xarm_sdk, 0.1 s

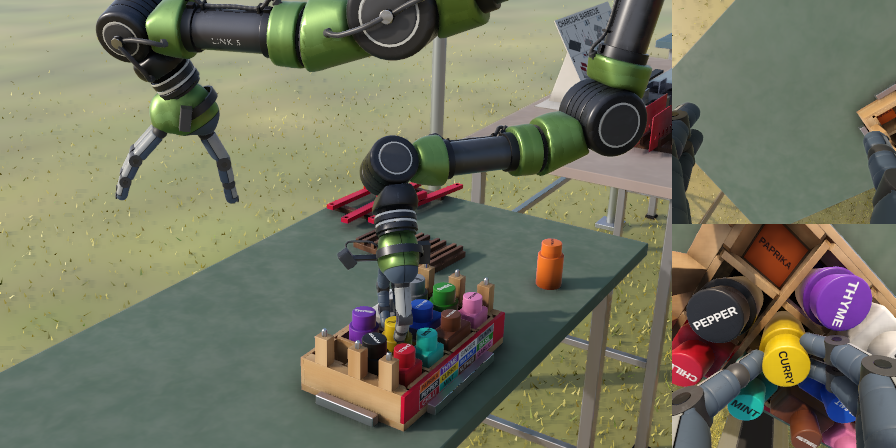R 438 26 872, 0 -4 -100, 32 -95 3, 26, tips 0 -22 145, 12 21 146, -12 22 147. L 736 89 1092, 17 -2 -99, -92 -36 -15, 126, tips 0 75 145, 12 -74 147, -12 -74 147. Base. Camera 310 1200 1529, 17 -91 -39, -98 -18 -1
right.set_servo_cartesian([438.1, 25.7, 872.2, 178.0, 0.5, 18.8])
right.set_gripper_position(177)
right.move_thumb(0.0, -22.0, 144.7)
right.move_index(11.5, 20.7, 146.4)
right.move_middle(-11.5, 21.9, 146.7)
left.set_servo_cartesian([736.3, 88.9, 1091.6, -171.4, -4.8, -69.6])
left.set_gripper_position(850)
left.move_thumb(0.0, 75.2, 145.4)
left.move_index(11.5, -74.1, 146.5)
left.move_middle(-11.5, -74.1, 146.5)
base.move(0.0, 0.0, 0.0)

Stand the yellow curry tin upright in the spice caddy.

right.set_servo_cartesian([438.5, 26.1, 870.8, 178.1, 0.4, 18.8])
right.set_gripper_position(125)
right.move_thumb(0.0, -22.9, 144.6)
right.move_index(11.5, 19.8, 146.4)
right.move_middle(-11.5, 20.9, 146.7)
left.set_servo_cartesian([736.2, 88.8, 1091.6, -171.4, -4.7, -69.6])
